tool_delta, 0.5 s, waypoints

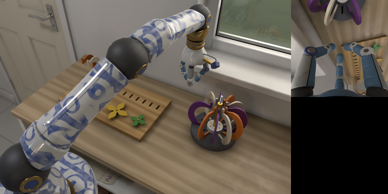R 158 629 774, 2 100 3, -98 3 -20, 25, tips 0 -20 146, 18 10 146, -17 10 146. Base. Camera 816, -1 68 73, 100 2 0

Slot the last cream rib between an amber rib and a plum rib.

R500500500500500500499t500500500i500500500m500500500 B501597501
